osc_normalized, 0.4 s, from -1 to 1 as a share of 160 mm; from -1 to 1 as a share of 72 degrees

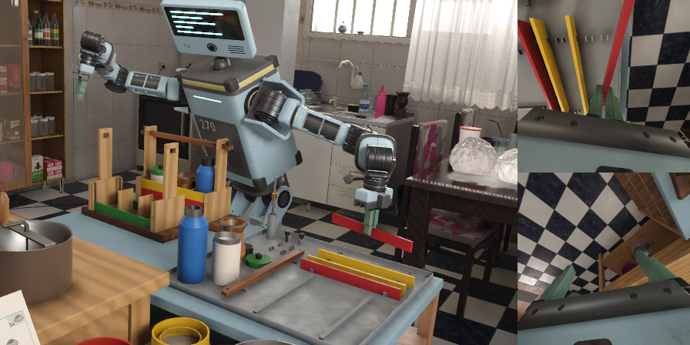R 491 -369 1136, 23 -8 -97, 33 94 0, 110. L 148 785 889, 1 1 -100, -100 4 -1, 7. Base. Camera 1411 1678 1397, -66 -72 -23, -75 66 7

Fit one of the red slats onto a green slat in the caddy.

[0.000, 0.000, 0.000, 0.000, 0.000, 0.000, -1.00, 0.112, -0.253, 0.254, -0.004, -0.011, -0.226, 1.00, 0.000, 0.000, 0.000]
